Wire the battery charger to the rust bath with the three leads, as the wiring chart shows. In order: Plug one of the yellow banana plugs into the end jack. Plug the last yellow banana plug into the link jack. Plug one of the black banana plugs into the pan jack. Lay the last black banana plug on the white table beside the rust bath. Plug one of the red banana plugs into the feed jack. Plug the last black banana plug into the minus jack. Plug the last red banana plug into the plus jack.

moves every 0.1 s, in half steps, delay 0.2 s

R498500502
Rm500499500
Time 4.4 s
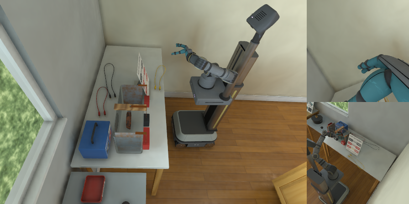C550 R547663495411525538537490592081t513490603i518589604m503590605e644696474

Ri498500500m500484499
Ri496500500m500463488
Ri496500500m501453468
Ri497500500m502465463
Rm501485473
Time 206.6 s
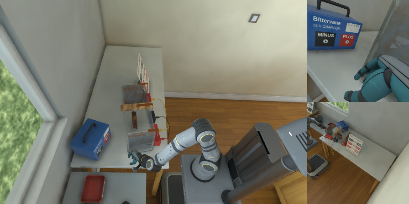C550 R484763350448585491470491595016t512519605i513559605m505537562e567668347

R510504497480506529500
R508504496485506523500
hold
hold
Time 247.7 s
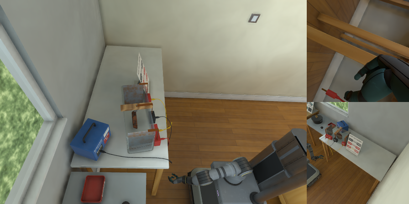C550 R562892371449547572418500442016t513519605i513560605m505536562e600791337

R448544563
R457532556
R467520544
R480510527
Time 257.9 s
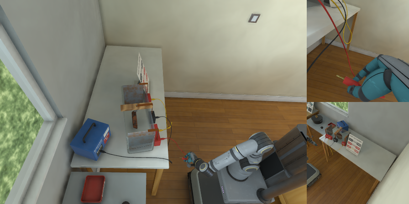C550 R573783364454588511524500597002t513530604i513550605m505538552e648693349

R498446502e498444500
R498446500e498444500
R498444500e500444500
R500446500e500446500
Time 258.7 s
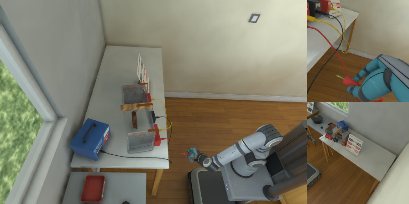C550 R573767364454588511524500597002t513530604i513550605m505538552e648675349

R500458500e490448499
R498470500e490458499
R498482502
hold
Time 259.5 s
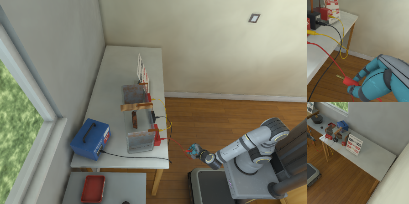C550 R573757364454588511524500597002t513530604i513550605m505538552e647665349

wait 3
B505501500
B516502500
B529504500
B541506500
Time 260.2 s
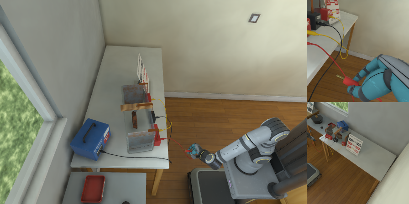C550 R572757364454588511524500597002t513530604i513550605m505538552e644665349

B552508500
B560510500
B566510500
B569511500
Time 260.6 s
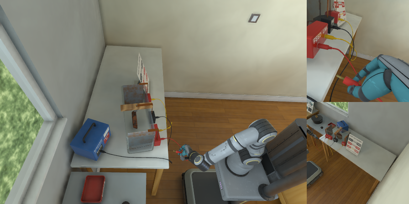C550 R552757360454588511524500597002t513530604i513550605m505538552e625665346

B570510500
B567510500
B562509500
B554509500
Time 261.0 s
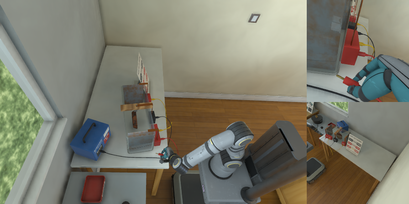C550 R521757356454588511524500597002t513530604i513550605m505538552e598665342

B545507500
B534505500
B521503500
hold
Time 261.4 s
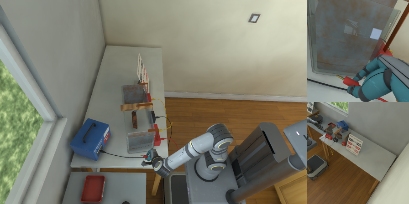C550 R504757353455588511524500597002t513530604i513550605m505538552e579665338

hold
hold
hold
hold
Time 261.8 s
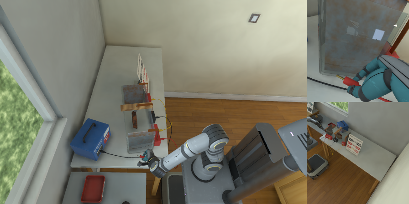C550 R503757353454588511524500597002t513530604i513550605m505538552e577665338

hold
hold
hold
hold
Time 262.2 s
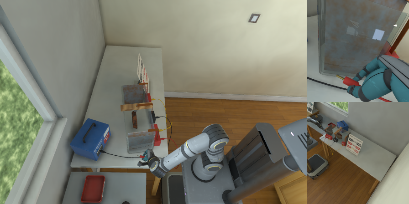C550 R503757353454588511524500597002t513530604i513550605m505538552e577665338

R478502503498500498500
R454504501498500496500
R418504501498502492500
R392502498498502492500
R372498492498504494500
R364494490500504498500
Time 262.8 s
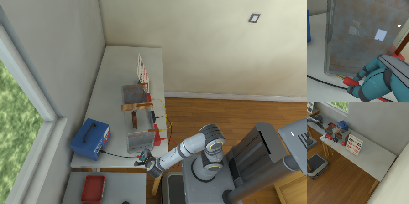C550 R493757352458590511524500597002t513530604i513550605m505538552e568668338

R362490498500504502500
R365492514498506506500
R373498545494510506500
R387504573490512503500
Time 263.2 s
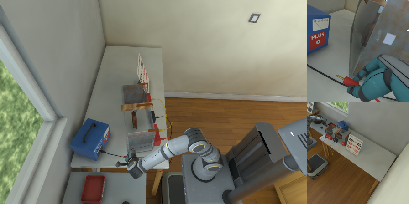C550 R473757351459591512527499596002t513530604i513550605m505538552e552678338

R412512603494510502500
R439518621500506502500
R473526625512500501500
R495530618520496501500
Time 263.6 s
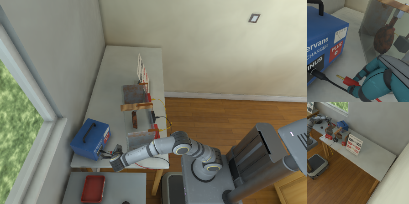C550 R455758365459591511533503594002t513530604i513550605m505538552e541690343

R507534591520494501500
R504536560514496503500
R500526532508498502500
R499516514t502514494i502488494
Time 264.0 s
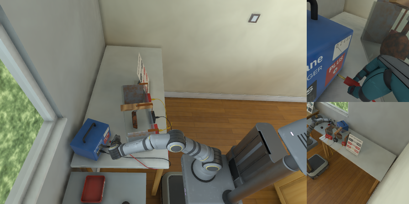C550 R454763381458589519531494595000t512535602i515542602m505538552e539693347

Ri502489495
Rt502495503i498507503m500498510
Rt503498503i498504503
Rt503500502i499502502
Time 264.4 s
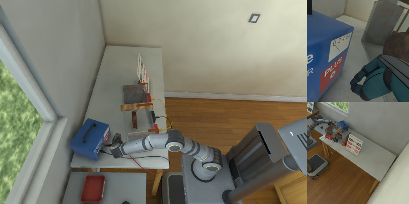C550 R454766383458588520531493595000t510537602i515542603m505538553e539694347

Rt501503501i500498501
Rt500502500i500496500
R502498498498502500500t500500499i500498500
R506498492496508498500t500492500i499506500
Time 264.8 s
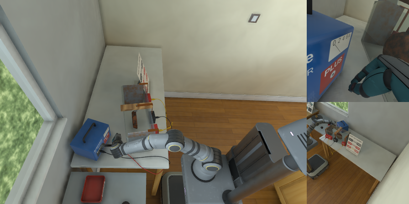C550 R454766383458588520531493595000t512535605i514546606m505536562e539694347

R511498485494516494500t500485500i499515500
R517498477490522491500t501483500i499519500
R520496471489528489500i500513499
R524496469489530489500t500494500i500506499
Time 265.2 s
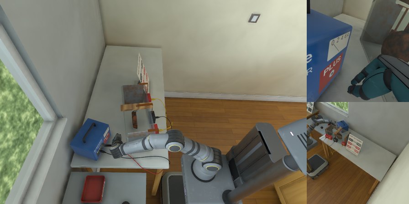C550 R455765381461590520537495593011t512522605i513556607m505536562e538695347

R522496467489530489500
R524496469489530487500
R522496469487530487500
R522496469487530489500
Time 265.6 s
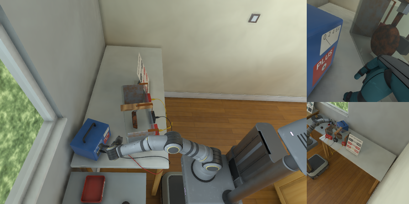C550 R459765377469593520550498587020t513516605i513562606m505536562e536698346

R520496473489526489500
R517498479490522491500
R513498487494516494500
R506500492
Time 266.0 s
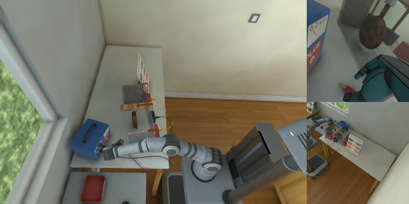C550 R463764372478596518563500577020t513516605i513562606m505536562e534702345

hold
hold
hold
R502512502
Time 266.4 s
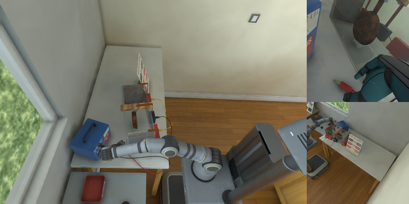C550 R464764370481597518567500574020t513516605i513562606m505536562e534703345

R502524502498500502500
R504540504496500504500
R504546504
R504544504
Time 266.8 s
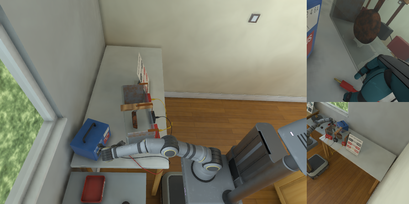C550 R464768370480597517568501574020t513516605i513562606m505536562e533703345

R502534502498500502500
R502520500
hold
R500508500
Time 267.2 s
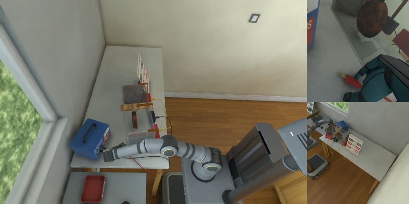C550 R465773371479596516568503574020t513516605i513561605m505536562e533704346

Rt500505500i499498500
Rt500507500i499496500
Ri499496500
Rt500506500i500495500
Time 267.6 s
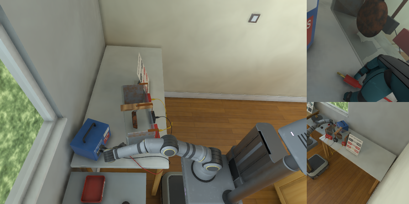C550 R465773371479596516568502574016t513520605i513560605m505536562e533704346

Rt500505500i500495500
Rt500505500i500494500
Rt500506500i500494500
Rt500505500i500493500
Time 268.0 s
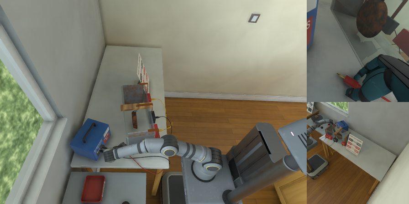C550 R465773371479596516568502574008t513527605i513559606m505536562e533704346

Rt500506499i500491499
Rt500506500i501490499
Rt500505500i501489499
Rt500504498i501490497
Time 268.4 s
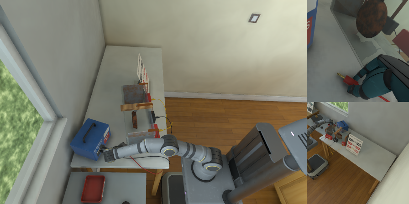C550 R465773371479596516568502574001t513532605i513556607m505536562e533704346

Rt502513494i503480493m500500498
Rt503522488i505472487m500500497
Rt503526487i505472487
R496504498m500500497
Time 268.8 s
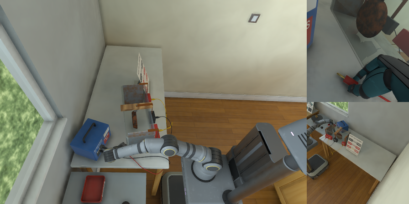C550 R465773371479596516568502574000t513533604i513553606m505536561e533704346

R496502498
Rm500500497
R498500498
hold
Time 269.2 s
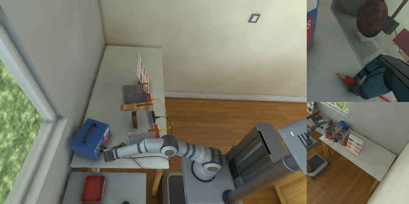C550 R465773371479597515568503574000t513533604i513553606m505536557e533704346

Rm500500497
hold
hold
R496482500
R494460500t503523489i504476490m500501499
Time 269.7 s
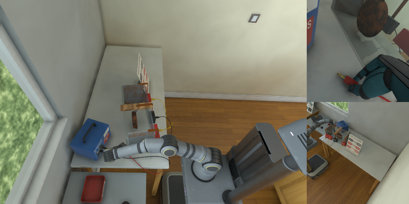C550 R465773371479597515567503574000t513533604i513553606m505536554e533704346

R490432495502496500500t502516493i503483494
R491414487502490500500t502512496i502487496m500501499
R492406469504480502500
R497404452506468506500
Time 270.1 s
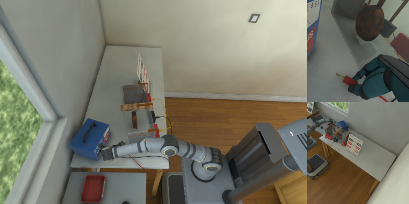C550 R463765370479596515566503575000t513532604i514553606m505537553e534702345

R504406440508460508500t502513495
R510410438509456511500t502515494i501485495
R515414445507456512500t503517493i502482494
R523416453507456514500t503519491i503480492
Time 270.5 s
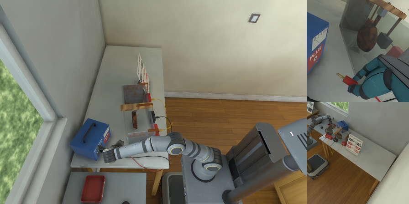C550 R463749361472595514550502587000t513532604i513553606m505538553e541689343

R530418466505456518500t503522490i504477491
R537420476505456520500t503524489i504475489
R543424485505458522500t504526487i504473487
R549426491505460524500
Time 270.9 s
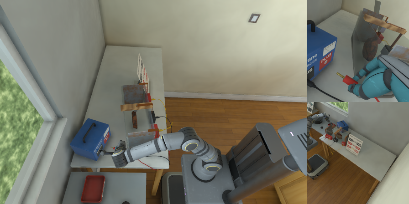C550 R468734354458590508523502597000t513533604i513553606m505538553e556675342

R551428493503460524500
R550430497503460524500
R548432499503462524500
R544438499503464522500
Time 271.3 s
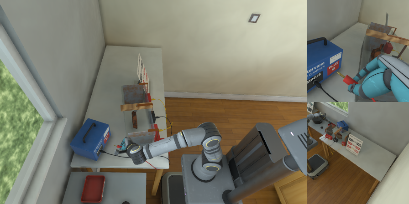C550 R476722352445583498500502600000t513533604i513553606m505538553e576665341

R536448498501470518500
R526460500501478514500
R514476499
hold
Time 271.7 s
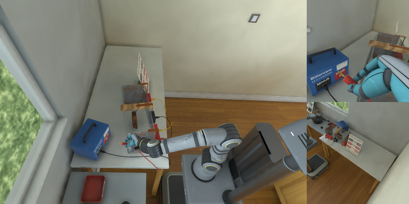C550 R481714352438577490484500599000t514533604i513553606m505538553e593663338

R500496502500498500500
hold
hold
hold
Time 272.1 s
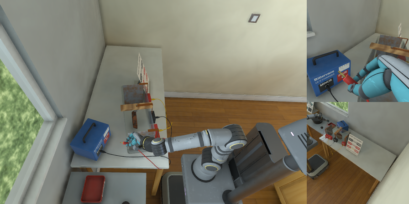C550 R482713352437576488482500598000t514533604i513552606m505538553e595663337

R498500500
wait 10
B496501500
B487503500
B474505500
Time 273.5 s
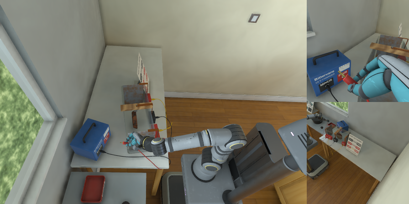C550 R482713352437576488482500598000t514533604i513552606m505538553e595663337

B462508501
B451511501
Rt502522489i504478491 B443513501
Rt500515494i502486495 B436514501
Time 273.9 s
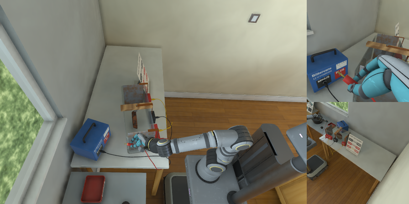C550 R495713349437577488482500598000t514533604i513552606m505538553e609663334

Rt500513495i502487496 B433514501
B431514501
B433514501
B436514501
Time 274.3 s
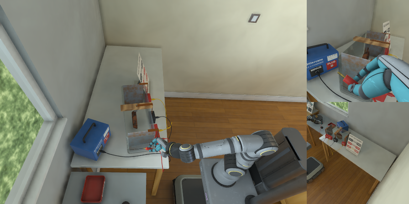C550 R519713343437576488481500598000t513533604i513553606m505538553e635663329

B443513501
B452511501
B463508501
B474505501
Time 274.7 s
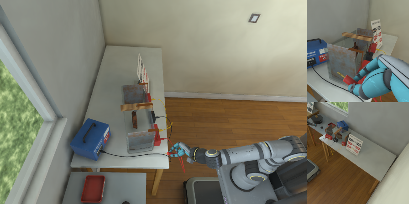C550 R546712337437576488481500598000t513533604i513553606m505538553e658663324

B487502500
hold
hold
hold
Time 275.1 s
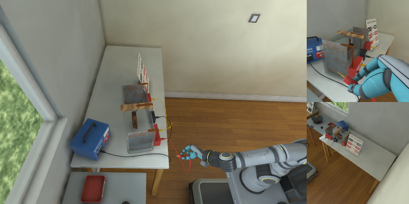C550 R552713336437576488481500598000t513533604i513553606m505538553e665663323

hold
hold
hold
hold
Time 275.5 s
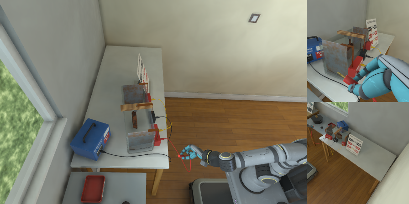C550 R552713336437576488481500598000t513533604i513553606m505538553e665663323

hold
hold
hold
hold
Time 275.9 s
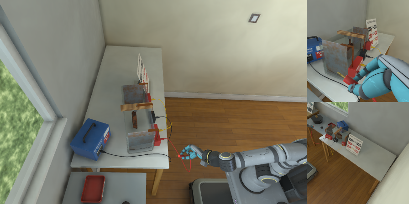C550 R552713336437576488481500598000t513533604i513553606m505538553e665663323

hold
hold
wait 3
B500494500
B501481500
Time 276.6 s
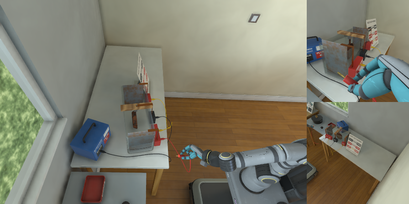C550 R552713336437576488481500598000t513533604i513553606m505538553e665663323

B502465500
B503451499
B503444499
B504444499
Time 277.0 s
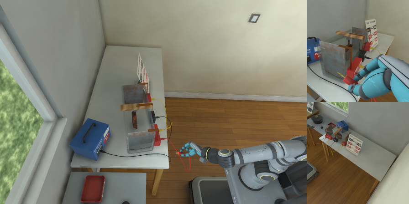C550 R551713345437576488481500598000t513533604i513553606m505538553e664663335

B503452500
B502464500
B501481500
B505495500
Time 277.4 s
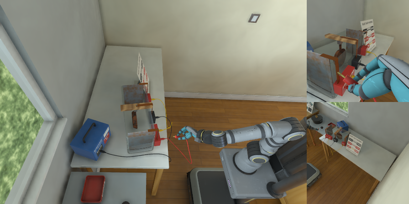C550 R550713367437576488481500598000t513533604i513553606m505538553e663663354

B515504500
B528507500
B540510500
B550512500
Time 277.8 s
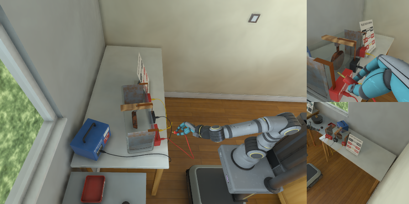C550 R545712368436576488481500598000t513533604i513553606m505538553e657663355

B558514500
B564514500
B568515500
B569515500
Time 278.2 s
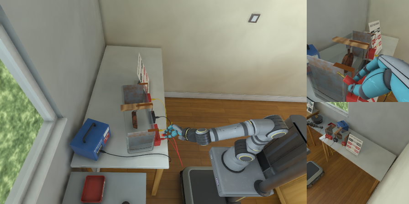C550 R522713363437576488481500598000t513533604i513553606m505538553e635663349

B567516500
B562514500
B555513500
B546510500
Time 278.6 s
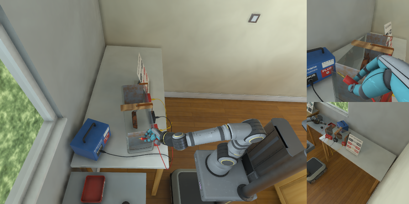C550 R498713357437577488481500598000t513533604i513553606m505538553e609663343

B535508500
B522505500
hold
hold
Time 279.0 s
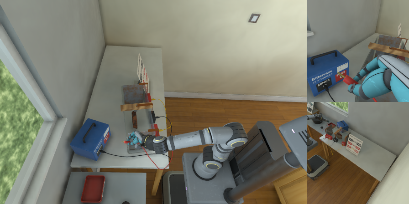C550 R481713353437577488481500598000t513533604i513553606m505538553e594663339

hold
hold
hold
hold
